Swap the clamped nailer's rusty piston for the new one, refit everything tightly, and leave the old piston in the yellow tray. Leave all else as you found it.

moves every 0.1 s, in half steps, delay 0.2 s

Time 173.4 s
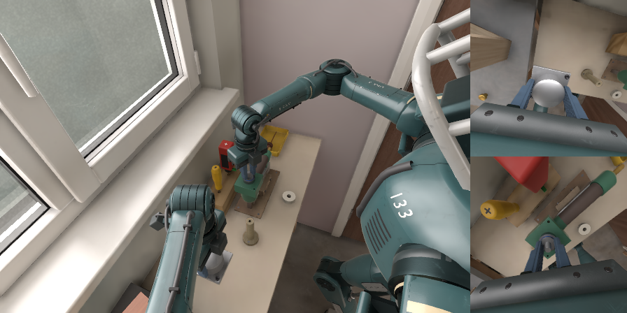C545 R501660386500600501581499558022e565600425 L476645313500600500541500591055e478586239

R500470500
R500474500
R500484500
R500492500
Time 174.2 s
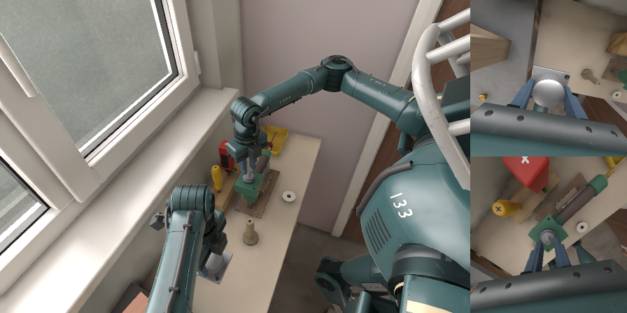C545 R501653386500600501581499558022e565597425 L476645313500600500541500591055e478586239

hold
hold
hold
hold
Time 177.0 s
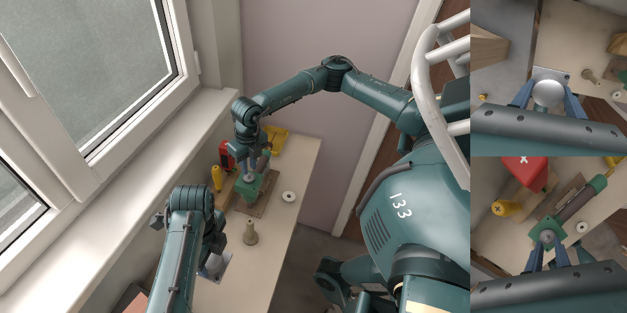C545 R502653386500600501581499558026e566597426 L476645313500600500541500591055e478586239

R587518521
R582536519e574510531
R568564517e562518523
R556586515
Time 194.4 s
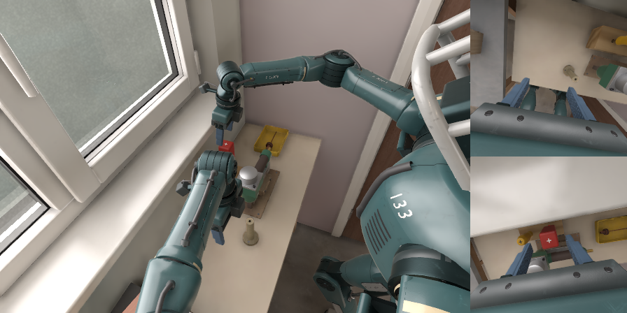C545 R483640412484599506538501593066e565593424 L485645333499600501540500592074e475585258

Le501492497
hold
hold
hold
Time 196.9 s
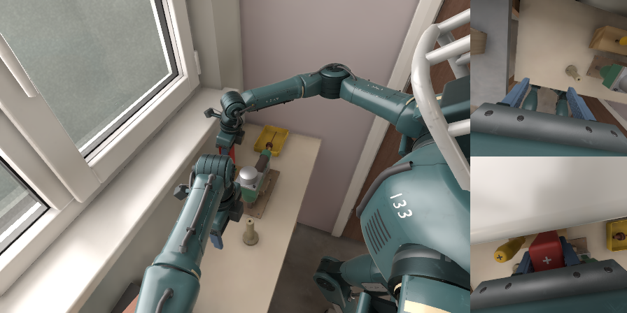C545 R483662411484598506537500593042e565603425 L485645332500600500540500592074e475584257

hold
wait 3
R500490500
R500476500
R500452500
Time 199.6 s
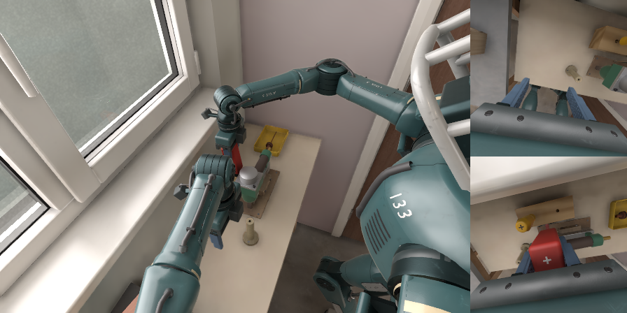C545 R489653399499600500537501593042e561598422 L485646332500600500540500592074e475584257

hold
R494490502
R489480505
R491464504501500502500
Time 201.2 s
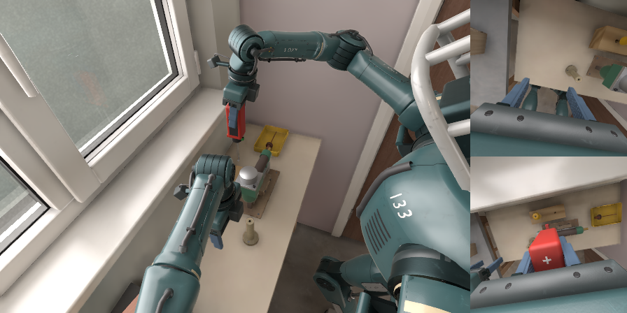C545 R495613397484599506537500593042e568580424 L485646332500600500540500592074e475584257

hold
hold
hold
hold
R503508497
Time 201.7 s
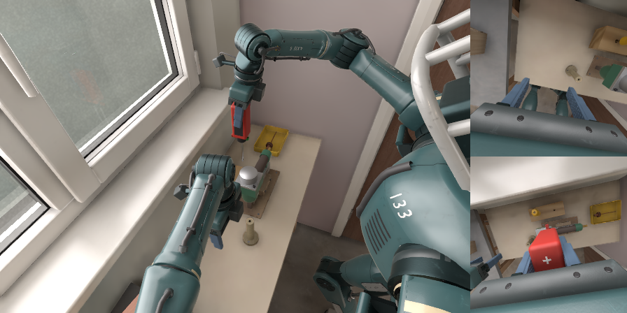C545 R497613396484599506537500593042e570580425 L485645332500600500540500592074e475584257

R505518496
R504524498
R502526499
R500528500
R500526500
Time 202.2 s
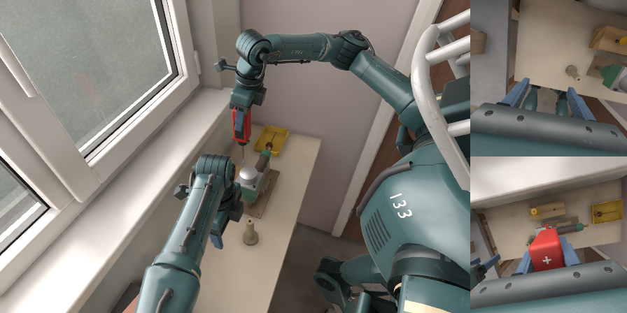C545 R498617395484599506537500593042e571582426 L485645332500600500540500592074e475584257

R500522500
R500520500
hold
R498520501
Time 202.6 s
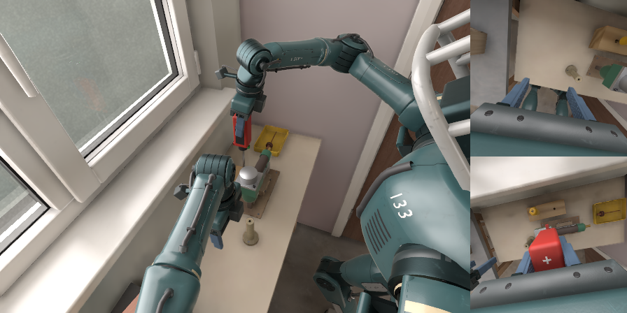C545 R498621395484599507538500593042e571584427 L485645331499600500540500592074e475584257

hold
hold
hold
hold
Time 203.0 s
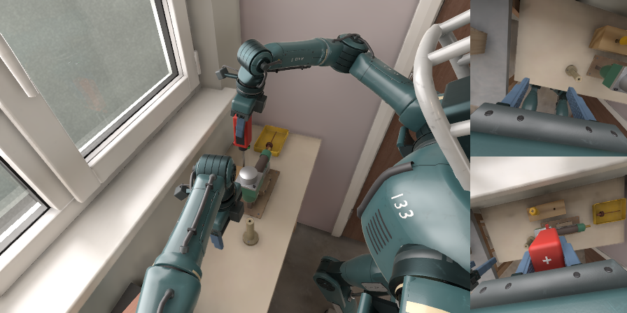C545 R498621395484598507537500593042e571584427 L485645331499600500540500592074e475584257

hold
hold
hold
hold
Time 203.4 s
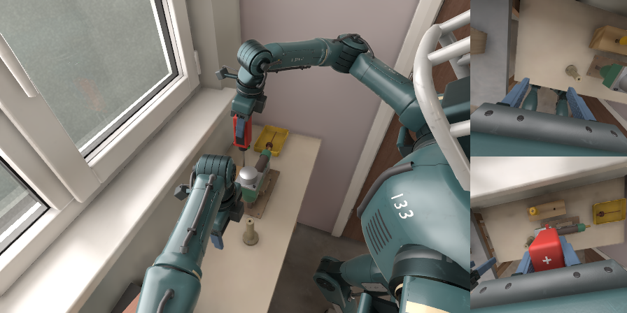C545 R498621395484598507537500593042e571584427 L485645331500600500540500592074e475584257

hold
hold
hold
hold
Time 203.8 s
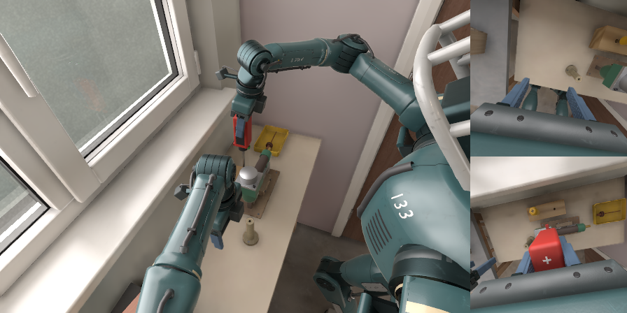C545 R498621395484598507537500593042e571584427 L485645331499600500540500592074e475584257

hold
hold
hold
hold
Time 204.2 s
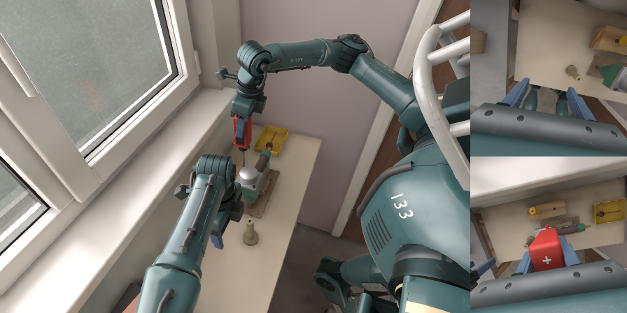C545 R498621395484598507537500593042e571584427 L485645331499600500540500592074e475584257

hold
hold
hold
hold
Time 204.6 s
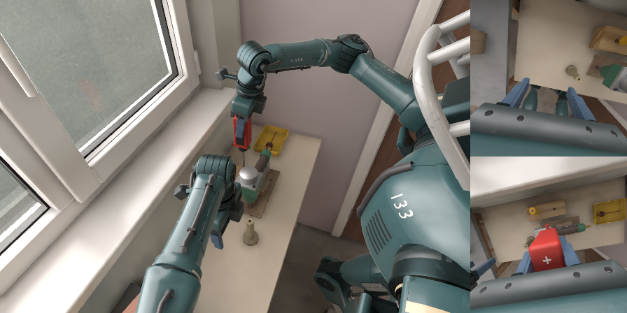C545 R498621395484599507537500593042e571584427 L485645331500600500540500592074e475584257

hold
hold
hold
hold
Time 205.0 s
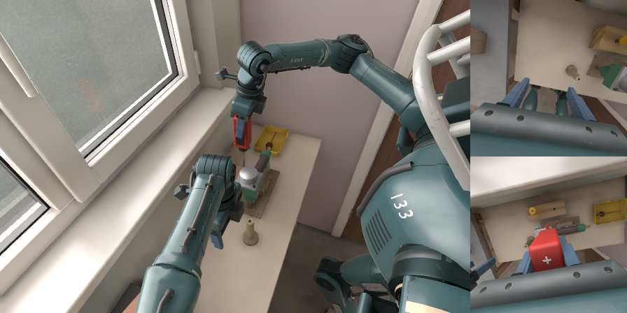C545 R498622395484599507537500593042e571584427 L485645331500600500540500592074e475584257

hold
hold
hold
R501508502498502501500
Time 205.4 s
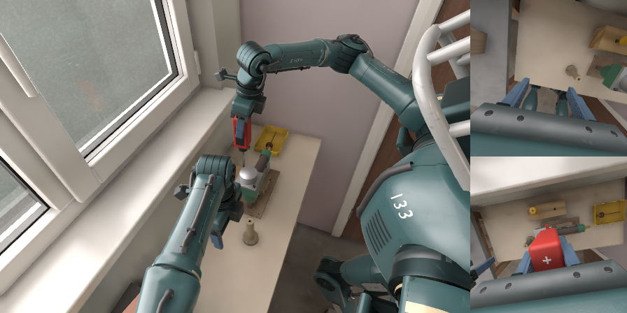C545 R498622395484599507536499593042e571584427 L485645331500600500540500592074e475584257

R501502502498500501500
R501500502498498501500
R500496500500496500500
R500488500500494500500
R500478500500494500500e501484497
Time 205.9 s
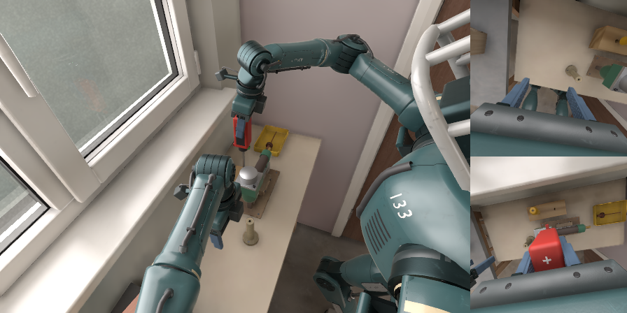C545 R498622395484599506535500594042e571584427 L485646332500600500540500592074e475584257

R502458499
R502448495
R507454482501502502500
R516470465501504502500
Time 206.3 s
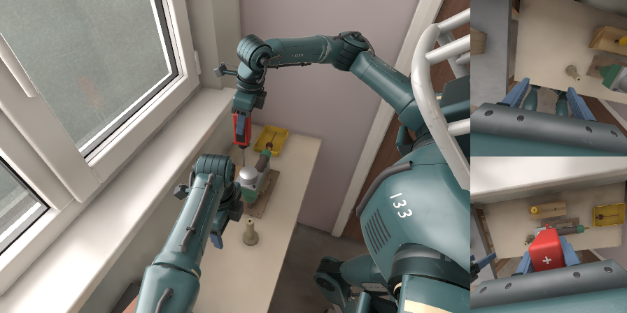C545 R498617395484599505532500595042e571582426 L485645332500600500540500592074e475584257

R523484442500506500500 L500500500
R529494425500506500500
R527500430500506500500
R521502448
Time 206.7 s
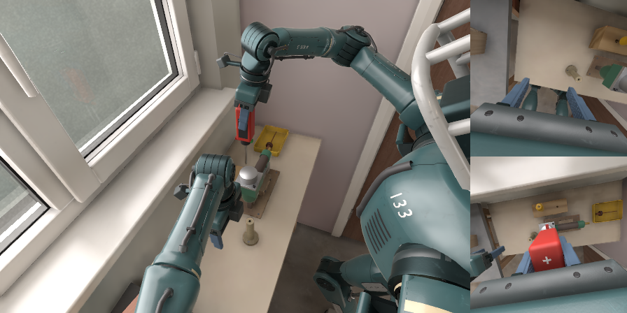C545 R501610388483598506534500594042e570578425 L485645332500600500540500592074e475584257

R510508472
R502514488500502500500
R499512498
hold
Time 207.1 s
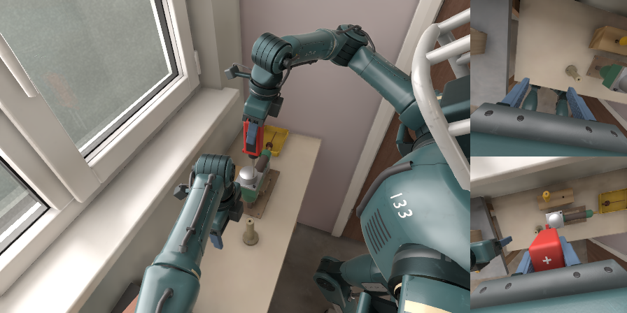C545 R505611376484598507537500593042e567576422 L485645332500600500540500592074e475584258

hold
hold
hold
R502506499
R506516498
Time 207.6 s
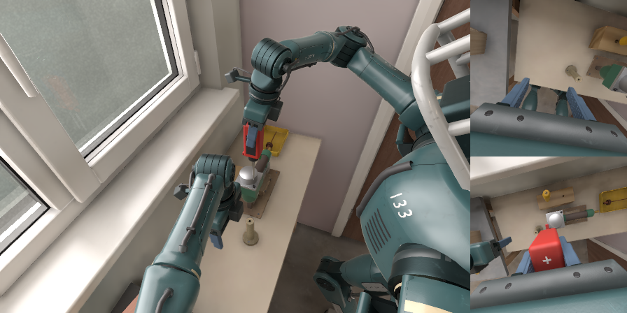C545 R505613376484598507538500593042e567577422 L485645332500600500540500592074e475584258

R504526498
R502528499
R500528500
R500524500
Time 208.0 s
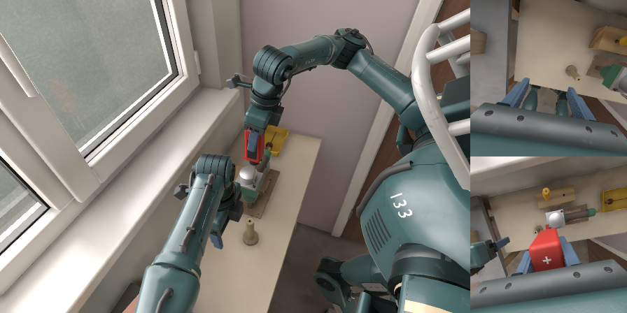C545 R506618376484598507538500593042e567580423 L485645332500600500540500592074e475584258

R500522500
R500520500e503504503
R498522501
hold
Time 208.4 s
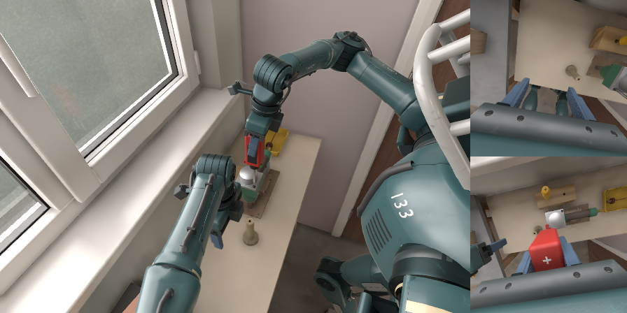C545 R506621376483598507538499593042e567581424 L485645331499600500540500592074e475584258

hold
hold
hold
hold
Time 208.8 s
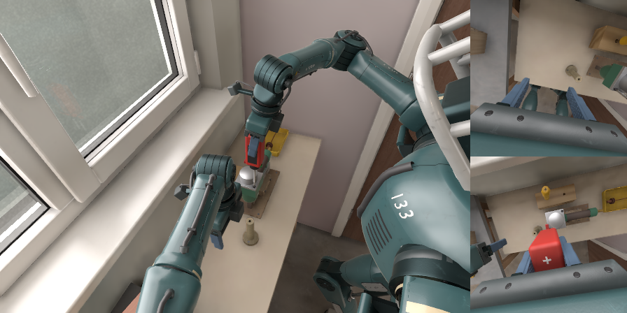C545 R506621376483598507538499593042e567580424 L485645331499600500540500592074e475584258

hold
hold
hold
hold
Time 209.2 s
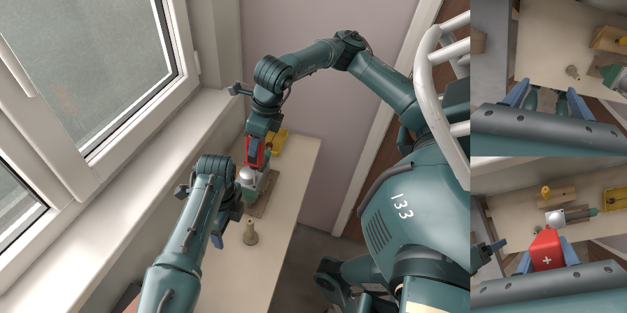C545 R506621376483598507538499593042e567580424 L485645331499600500540500592074e475584258

hold
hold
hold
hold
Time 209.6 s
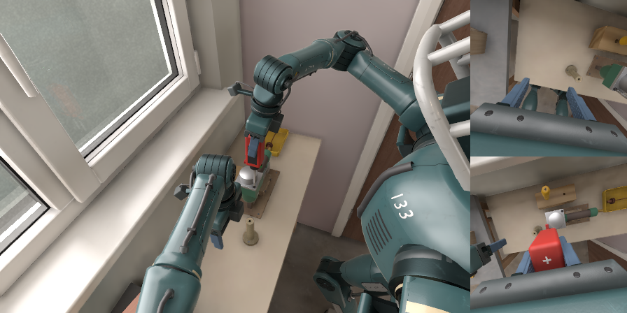C545 R506621376484598507538499593042e567580424 L485645331499600500540500592074e475584257

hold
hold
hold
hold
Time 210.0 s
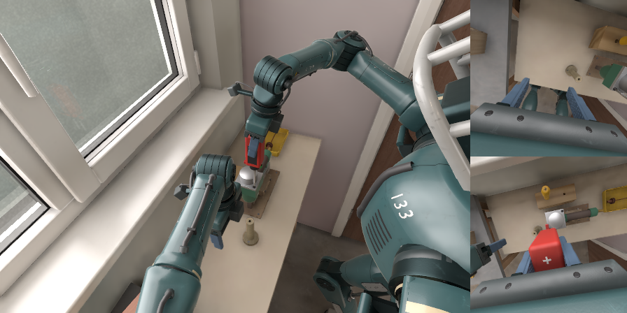C545 R506621376484598507538499593042e567581424 L485645331499600500540500592074e475584257

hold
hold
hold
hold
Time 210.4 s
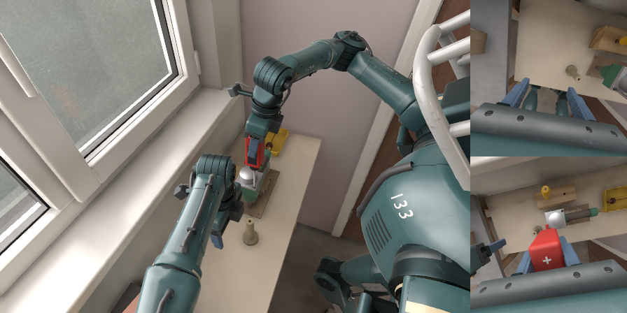C545 R506622376484598507537500593042e567581424 L485645331500600500540500592074e475584257

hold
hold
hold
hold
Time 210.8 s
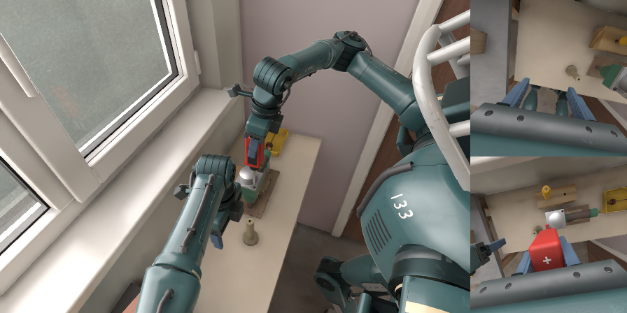C545 R506622376484598507536499593042e567581424 L485645331500600500540500592074e475584257

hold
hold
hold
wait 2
R499508503497502499500
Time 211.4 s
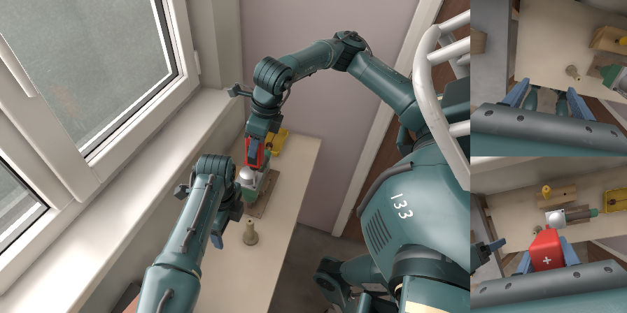C545 R506622376484598507536499593042e567581424 L485645331500600500540500592074e475584257

R499502503497500499500
R499500503497498499500
R501496502500496500500
R500490500500494500500
R502480499500494500500
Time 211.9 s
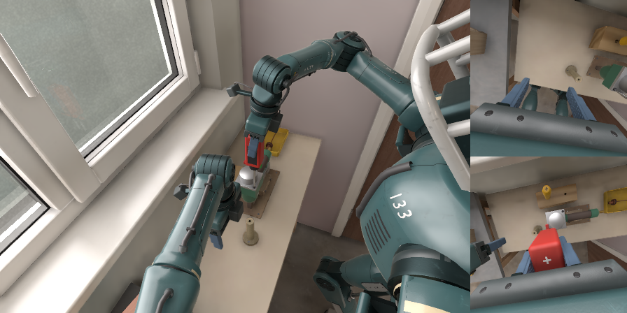C545 R506622376484599506535500594042e568581424 L485645332500600500540500592074e475584257

R504466498
R507460497500500500500
R519474494501506502500
R531498491500510500500
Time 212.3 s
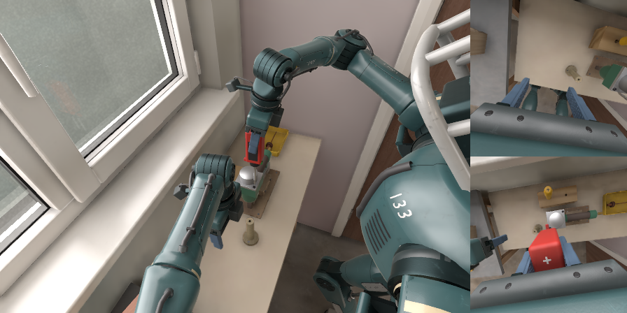C545 R506616376484599505532500595042e568579424 L485645332500600500540500592074e475584257

R532528497500508500500
R528556505500504500500
R530582513
R531594517e531542526
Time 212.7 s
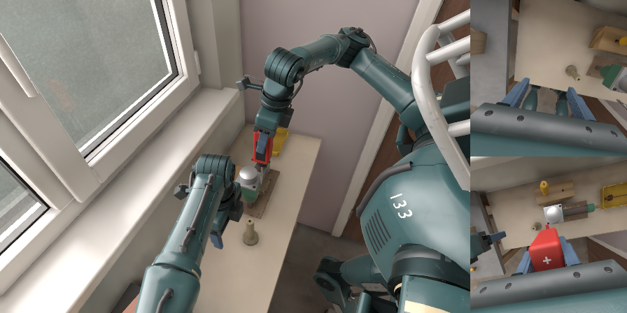C545 R512619375484598506537500593042e570579425 L485645332500600500540500592074e475584257

R526592515
R517582510
R509574505
R503564501
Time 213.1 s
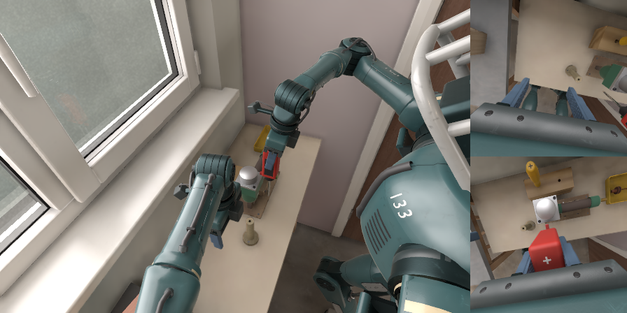C545 R518638378484598506537500593042e576588430 L485645332500600500540500592074e475584257

R493542503
R485522506
R482506508
R482500508
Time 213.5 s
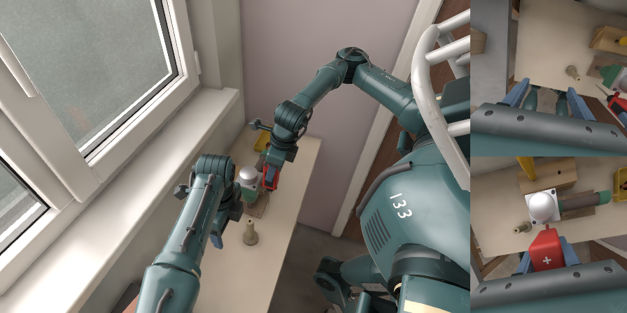C545 R517651379484599506537500593042e577596431 L485645332500600500540500592074e475584257

hold
R496498502
hold
hold
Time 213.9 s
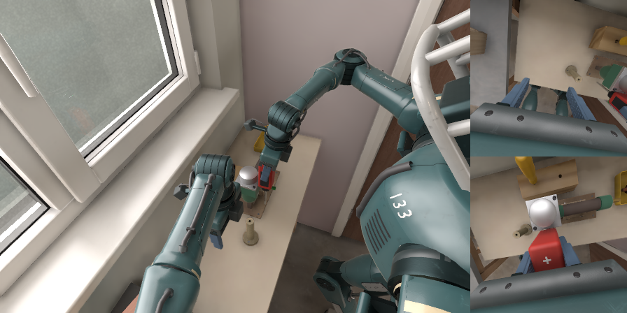C545 R515651380484599506537500593042e576596431 L485645332500600500540500592074e475584257

R502488499
R506474498
R509452496
R511434495
R507414497
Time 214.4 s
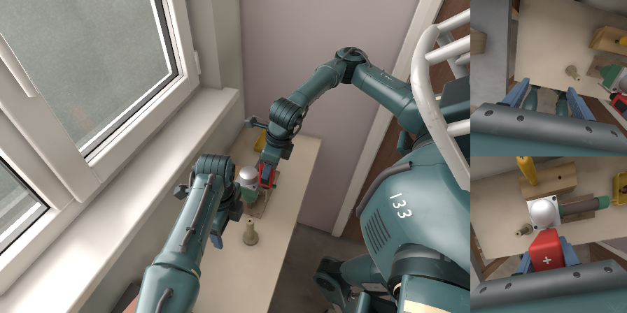C545 R515646380484598506537501593042e576593431 L485645332500600500540500592074e475584258

R504400498e501446491
R501394497
R498398501
R486414513
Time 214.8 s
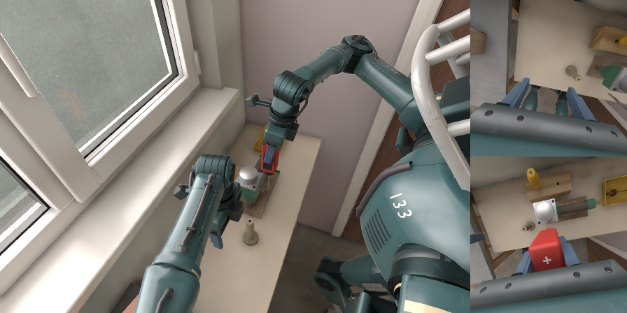C545 R516626379484599506537500593042e577583430 L485645332500600500540500592074e475584258

R471432528
R453456544
R441480556
R433502563
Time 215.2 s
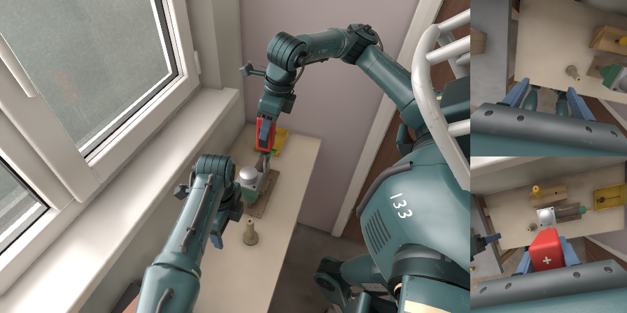C545 R512612383484599506537500593042e576578428 L485645332500600500540500592074e475584258

R432520564
R438544559
R446568551e484528498
R451580547e484532498
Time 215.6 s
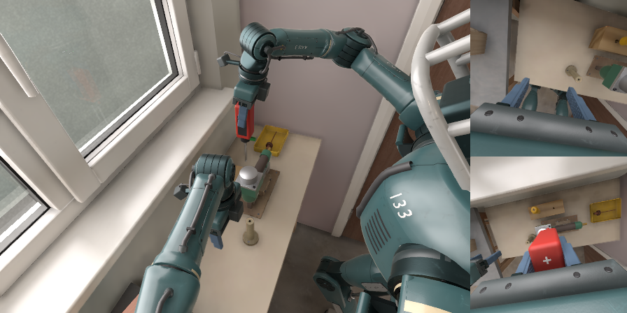C545 R497615398484599506537500593042e571581426 L485645332500600500540500592074e475584258

R452582545e481538497
R457574538e480532493
R466562532
R477544523
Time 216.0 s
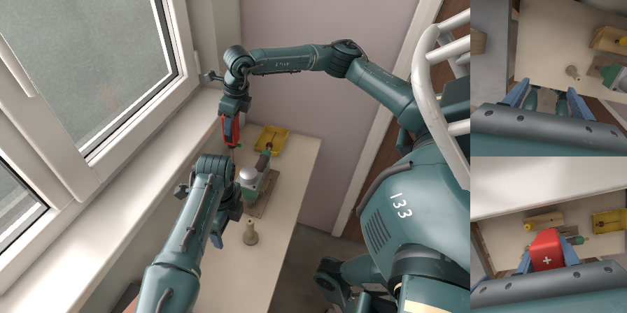C545 R488630407484599506537500593042e568587426 L485645332500600500540500592074e475584258

R486526513
R493512505
hold
hold
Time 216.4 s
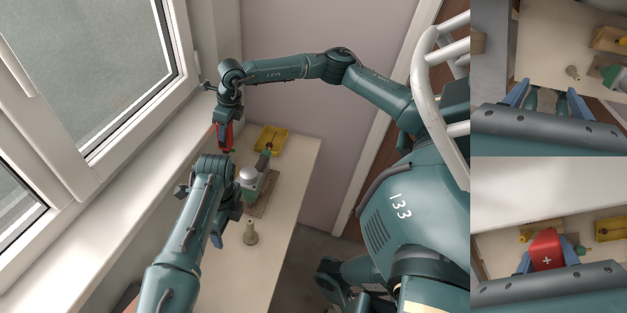C545 R483639411484598506537500593042e565592425 L485645332500600500540500592074e475584257

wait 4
R500496500
hold
R499496498
hold
hold
R500506500
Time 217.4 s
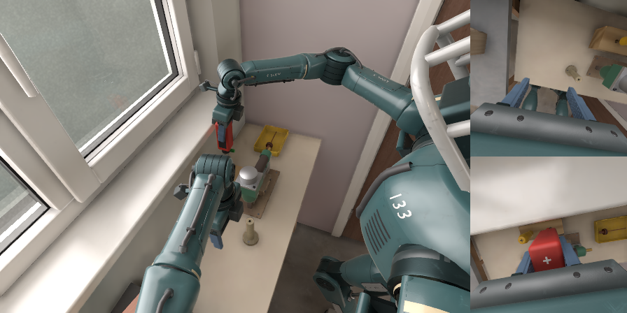C545 R483639411483598506537500593042e565591424 L485645332500600500540500592074e475584257

R501516502
R501526502
R500532500
R500532500
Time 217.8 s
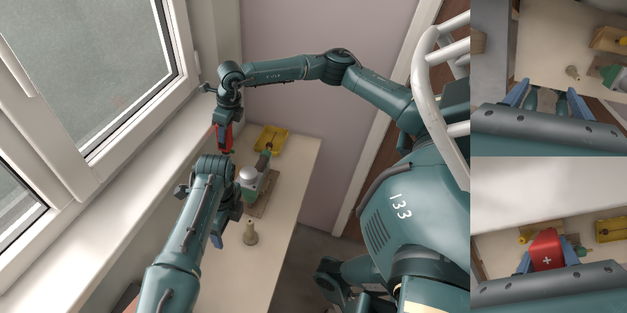C545 R483641411483598506537500593042e565593425 L485645332500600500540500592074e475584257

R500528500
R500528500
R500530500
R498536501500502500500
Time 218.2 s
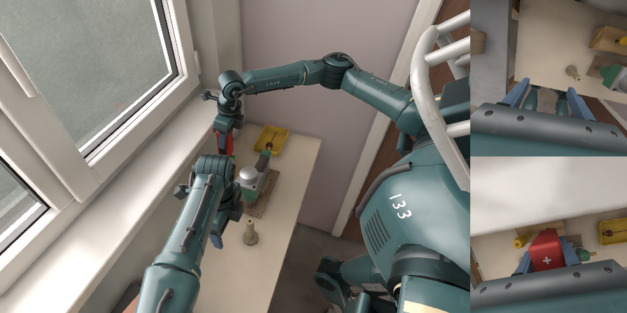C545 R483647411483598506537500593042e565595425 L485645332500600500540500592074e475584257

R498540501
R498542501
R498536501
R500528500
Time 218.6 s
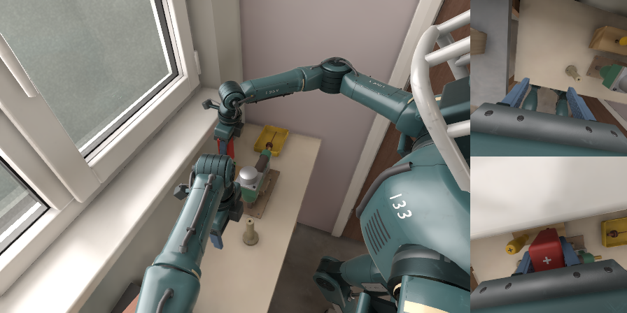C545 R483656411484599506538500592042e565600425 L485645332500600500540500592074e475584257

R499518498
R499508498
hold
R498498501
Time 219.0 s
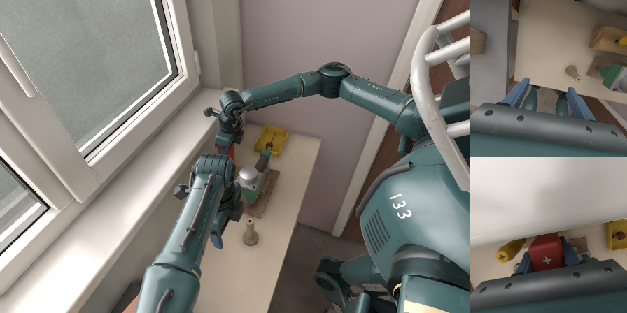C545 R483662411484599507538500592042e565602424 L485645332500600500540500592074e475584257

hold
R500500500501500502522
hold
R500500500
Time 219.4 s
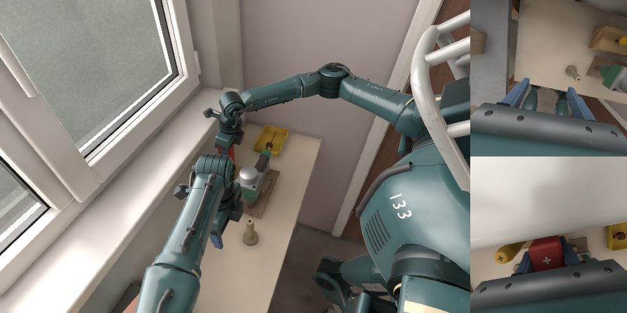C545 R483662411485599506538500593042e564602424 L485645332500600500540500592074e475584257

hold
hold
hold
R500500500
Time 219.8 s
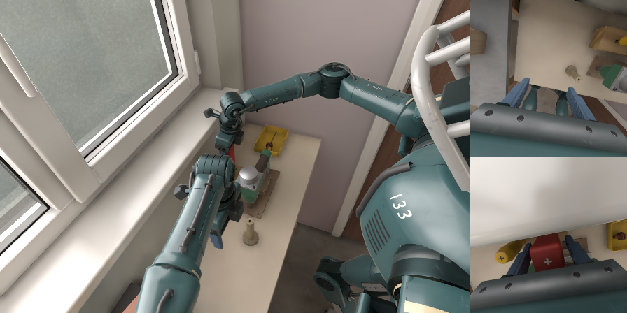C545 R483662411484598507538500592064e565602425 L485645332500600500540500592074e475584257

R500490500
R500474500
R500448500
R502430499
R506422498
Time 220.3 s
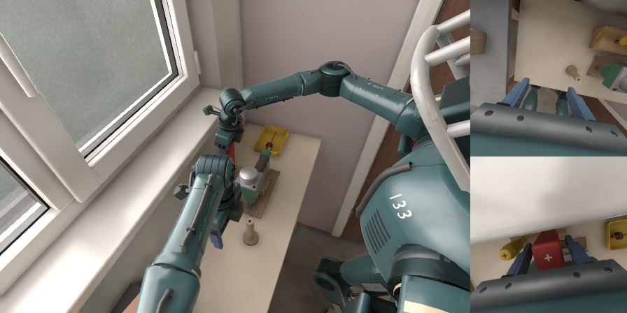C545 R483658411484598507538500592064e565601425 L485645332500600500540500592074e475584257

R513426495
R528440488
R542452482
R539468484
